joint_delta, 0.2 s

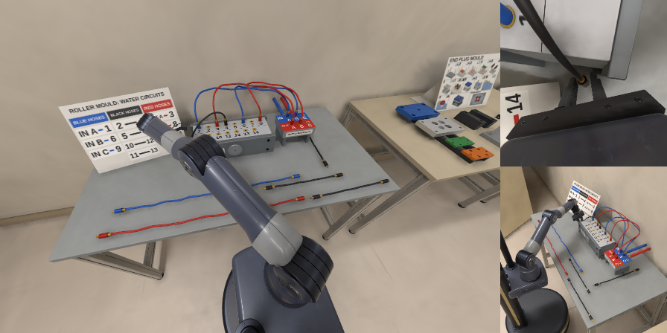R joints -37 71 24 -26 89 104, 640 312 846, 21 -40 -89, -91 -41 -3, 26. Torso joints 404. Base. Head -11 50. Camera 17 140 1425, 62 -13 -77, -20 -98 0

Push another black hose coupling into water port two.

R501497506503495501474 B500500500
